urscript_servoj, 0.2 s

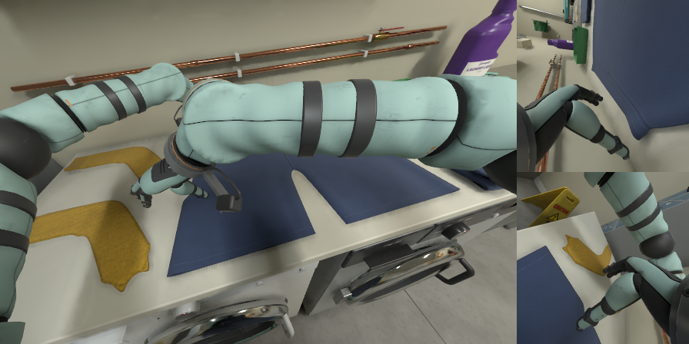R joints 127 23 -73 91 116 -50 -10, 407 239 96, 28 26 -92, -42 90 12, 81, tips 13 -10 103, 18 89 104, 3 90 105. L joints 116 72 -92 70 123 -47 -41, 754 306 79, 50 28 -82, -49 87 0, 81, tips 13 10 103, 18 -89 104, 3 -90 105. Torso joints 105. Base. Head 15 24. Camera 253 25 331, 70 23 -67, 24 -97 -8
servoj([2.2135, 0.3951, -1.2792, 1.5899, 2.0286, -0.8667, -0.1676]) # right
rq_move(0) # right
set_thumb([0.013, -0.010, 0.103]) # right
set_index([0.018, 0.089, 0.104]) # right
set_middle([0.003, 0.090, 0.105]) # right
servoj([2.0207, 1.2498, -1.6035, 1.2139, 2.1437, -0.8215, -0.7080]) # left
rq_move(0) # left
set_thumb([0.013, 0.010, 0.103]) # left
set_index([0.018, -0.089, 0.104]) # left
set_middle([0.003, -0.090, 0.105]) # left
set_torso([0.105])
set_base([0.000, 0.000, 0.0000])
set_head([0.2603, 0.4192])

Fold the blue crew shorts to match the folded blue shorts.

servoj([2.2151, 0.3651, -1.2728, 1.5642, 2.2203, -1.0148, -0.1008]) # right
servoj([2.0195, 1.2495, -1.6036, 1.2140, 2.1436, -0.8204, -0.7086]) # left
set_base([0.000, 0.000, -0.0003])
set_head([0.2603, 0.4206])
